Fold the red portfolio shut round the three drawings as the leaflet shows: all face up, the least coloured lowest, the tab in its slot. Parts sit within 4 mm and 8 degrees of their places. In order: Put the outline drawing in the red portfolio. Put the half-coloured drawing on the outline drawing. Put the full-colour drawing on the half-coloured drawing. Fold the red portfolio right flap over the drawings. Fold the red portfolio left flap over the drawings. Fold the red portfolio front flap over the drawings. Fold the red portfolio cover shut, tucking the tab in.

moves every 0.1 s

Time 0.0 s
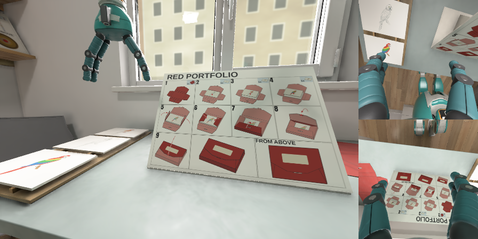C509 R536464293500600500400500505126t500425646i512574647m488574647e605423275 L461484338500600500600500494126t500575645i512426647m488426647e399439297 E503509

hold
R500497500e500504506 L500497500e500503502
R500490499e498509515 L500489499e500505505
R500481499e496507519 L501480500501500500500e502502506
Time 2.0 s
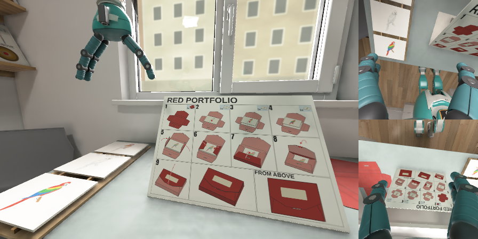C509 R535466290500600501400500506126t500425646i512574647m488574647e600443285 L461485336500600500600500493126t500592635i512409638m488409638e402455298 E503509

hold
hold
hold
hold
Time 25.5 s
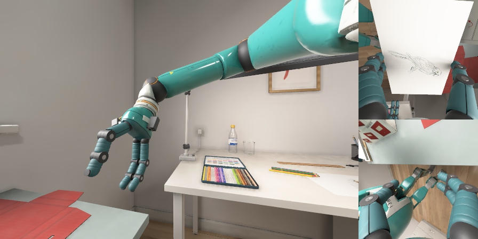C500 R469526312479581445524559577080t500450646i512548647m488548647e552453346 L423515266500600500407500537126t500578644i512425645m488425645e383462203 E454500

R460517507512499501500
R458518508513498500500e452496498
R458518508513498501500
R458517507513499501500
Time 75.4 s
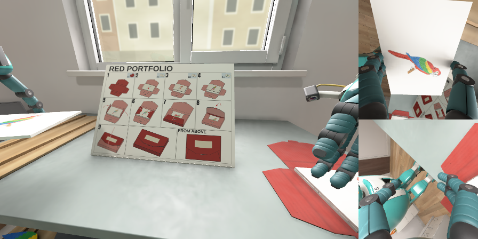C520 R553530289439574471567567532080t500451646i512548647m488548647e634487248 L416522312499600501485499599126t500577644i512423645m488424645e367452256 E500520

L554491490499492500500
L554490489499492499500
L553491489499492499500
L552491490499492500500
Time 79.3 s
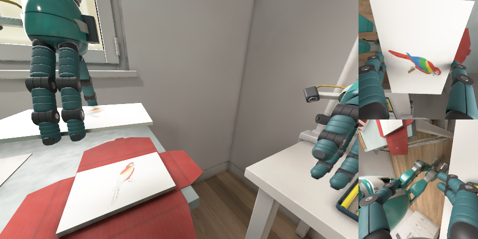C520 R553531289439574471567567532080t500451646i512548647m488548647e634487248 L460515303500600500463500593126t500578644i512424645m488424646e388453285 E500520

B501488484
B501492489
B501496495
hold
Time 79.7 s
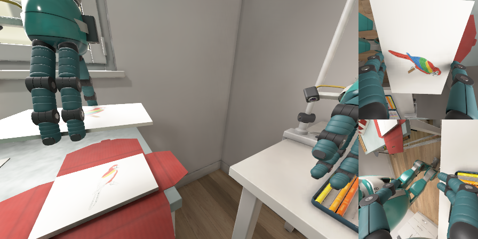C520 R553531289439574471567567532080t500451646i512548647m488548647e634487248 L460515303500600500463500593126t500578644i512424645m488424646e388453285 E500520

hold
hold
hold
hold
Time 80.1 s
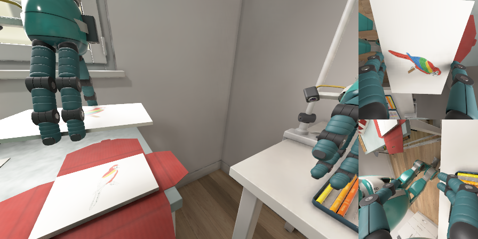C520 R553531289439574471567567532080t500451646i512548647m488548647e634487248 L460515303500600500463500593126t500578644i512424645m488424646e388453284 E500520

L500505501
L499512501500499500500
L499521502500498500500
L499529504500497500500
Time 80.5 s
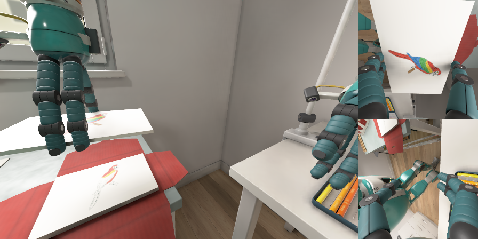C520 R553531289439574471567567532080t500451646i512548647m488548647e634487248 L460520304500600500461500592126t500578644i512424645m488424646e388456285 E500520

L498537505500496500500
L498542506500496500500
L498543505500496500500
L498541505500496500500e503519503
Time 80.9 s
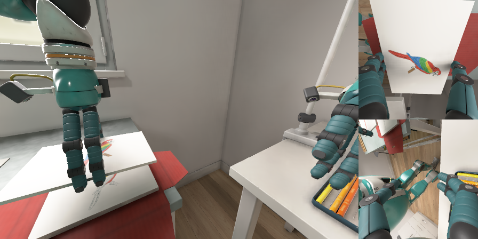C520 R553531289439574471567567532080t500451646i512548647m488548647e634487248 L459537306499600500456500590126t500578644i512424645m488424646e389466287 E500520

L499534504501497499500
L499527502501498499500
L499518501
L500510500
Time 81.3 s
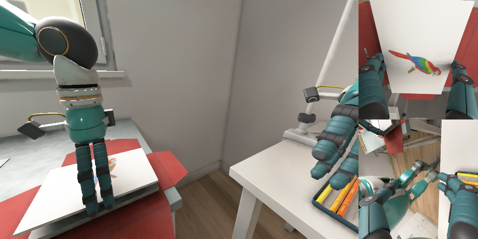C520 R553531289440574471567567532080t500451646i512548647m488548647e634487248 L459550307500600500453500588126t500578644i512424645m488424646e389472287 E500520

L500505500
hold
hold
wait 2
L500501502
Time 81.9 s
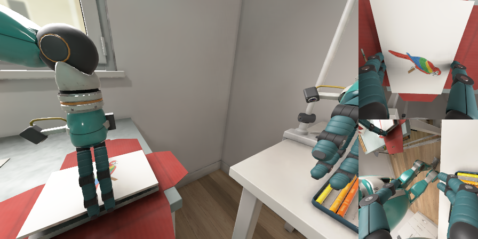C520 R553531289439574471567567532080t500451646i512548647m488548647e634487248 L459551307500600500453500588126t500578644i512424645m488424646e389473287 E500520

L499503503501500499500
L499505503
L499507503501500500500
L499506502501500500500
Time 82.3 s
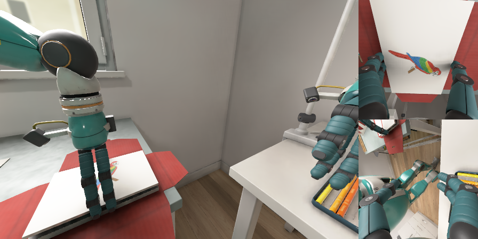C520 R553531289439574471567567532080t500451646i512548647m488548647e634487248 L459553309501600501453499588126t500578644i512424645m488424646e389474287 E500520

L500504500t500494502i500505502m500506502
L500502500t500498501i500502501m500502501
Lt500501500i500499500m500499500
Lt500502499i500498499m500498499
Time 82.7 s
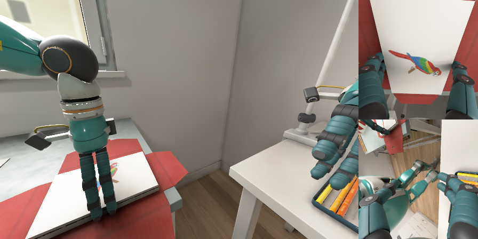C520 R553531289439574471567567532080t500451646i512548647m488548647e634487248 L458555309501600502453499588126t500579644i512423645m488423646e389475287 E500520

Lt500503498i500496498m500497498
Lt500504497i500495497m500496497
Lt500507495i500493495m500492495
hold
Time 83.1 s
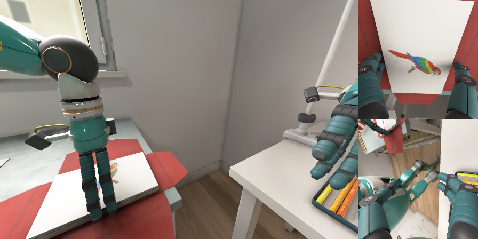C520 R553531289439574471567567532080t500451646i512548647m488548647e634487248 L458555309501600502453499588126t500583641i512419643m488419643e389475287 E500520

hold
Lt500501499
hold
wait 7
L500496500
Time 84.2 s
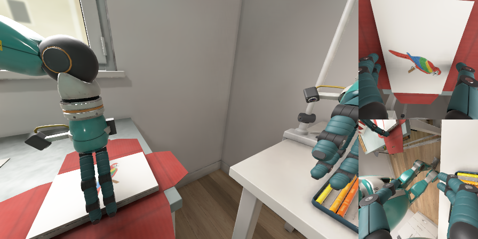C520 R553531289439574471567567532080t500451646i512548647m488548647e634487248 L458555309501600502453499588126t500586638i512415640m488415640e389475287 E500520

L500491500t500496503i500503503m500506504
L498486499501502500500t500488507i500511507m500514507
L495484498501505500500i500512507m500514506
L491488496503509499500t500489505i500514505m500513504
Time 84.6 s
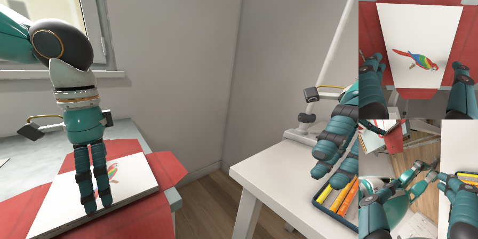C520 R553531289439574471567567532080t500451646i512548647m488548647e634487248 L457549309501600503456498590126t500578644i512422645m488425646e387471285 E500520

R499500501 L488493494504514498500t500492502i500513502m500511501
R495500503 L485496492505516498500t500494500i500513500m500513500
R489500507 L484498493505517498500t500496500i500511500m500511500e482489481
R481500513499499501500 L484498493505517498500t500494500i500511500m500511500
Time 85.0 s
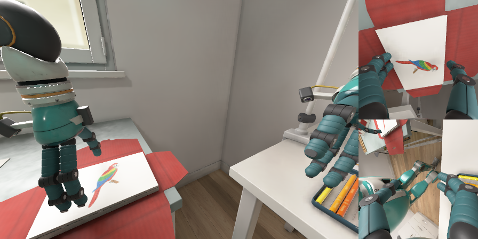C520 R550531291439574471567567532080t500451646i512548647m488548647e633489250 L451547306505599510477492597113t500569646i512439647m488440647e380468278 E500520

R474500519 L484497493506517498500t500490500i500511500m500512500
R468500522499499502500 L484498492506518498500t500490500i500511500m500512500
R466499523 L484498493506518498500t500491500i500511500m500512500
R465499523499500501500 L484498493506517499500t500491500i500511500m500512500
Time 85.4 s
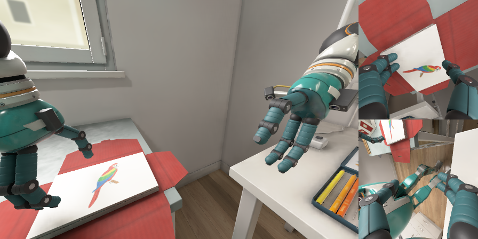C520 R538531300438572469565569532080t500451646i512548647m488548647e624497263 L444546303511598516504483598089t500558646i512451647m488453647e372463268 E500520

R465500523499500502500 L484498493505517499500t500491500i500511500m500505500
R465500523 L485498493505517498500t500491500i500504500m500505500
R466500523500499502500 L485498493506517498500t500490500i500505500m500504500
R468502522 L485499492506517498500t500490500
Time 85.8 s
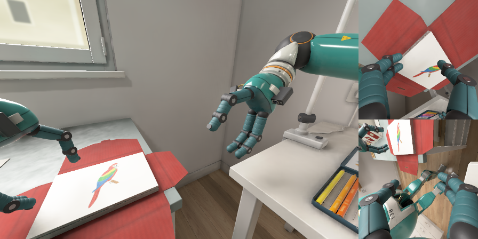C520 R523531310436570467562572531080t500451646i512548647m488548647e610502276 L438545300517596521529475592071t500548646i512460647m488461647e367459256 E500520

R471505520499500501500 L487500491506517498500t500495500i500500499m500501500
R475507518499500502500 L488501491506517498500t500495499i500507499m500506499
R478510516 L487501491506517498500t500498500i500501500m500501500
R479511515500500502500 L487501492506517498500t500494499i500505500m500505499
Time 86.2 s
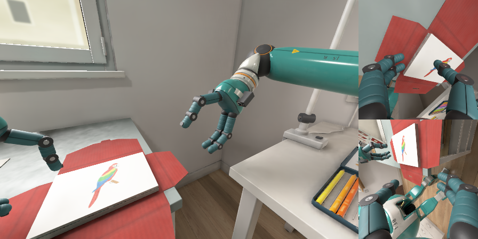C520 R511534318435568466561573531080t500451646i512548647m488548647e599505284 L432546296525594524551466579059t500541646i512464646m488465646e363454245 E500520

R480511514499499502500 L488501491506517498500t500498500i500498500m500498500
R480511515 L487501491505518498500
R480511514500500502500 L487501492505518498500i500498500
R481511513500500502500 L487501493506517499500
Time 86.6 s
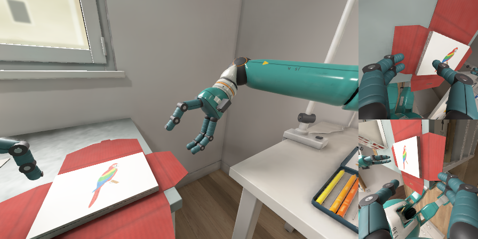C520 R502539325433566464558575531080t500451646i512548647m488548647e588507289 L426546292534591522569460560058t500539645i512463646m488464646e363449237 E500520

R483510512 L488501492506516499500
R487507510500500501500 L491501494505512499500
R492505506 L494501497504508499500
R496503503 L497500499
